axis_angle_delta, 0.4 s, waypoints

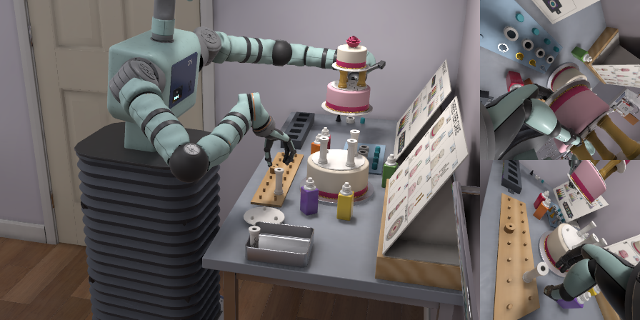R 412 -52 119, 0 -1 -100, 72 70 -1, 36, tips 12 15 104, 18 64 105, 3 64 105. L 556 300 240, -6 -96 28, 1 28 96, 68, tips 13 -1 106, 17 -82 105, 4 -82 106. Base. Camera 838 -1638 813, -30 87 -39, 95 32 0

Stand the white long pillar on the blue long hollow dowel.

right position: -0.2 2.7 -0.9; rotation: 0.87 -0.47 0.12 0.4; gripper: 3.7; thumb: 0.0 0.0 0.0; index: 0.0 0.0 0.0; middle: 0.0 0.0 0.0
left position: -0.1 -0.1 0.3; rotation: -1.00 -0.05 0.00 1.0; gripper: 5.3; thumb: -0.1 -2.3 0.0; index: -0.1 2.8 0.0; middle: 0.0 1.5 0.0
base: 0.0 0.0 0.0
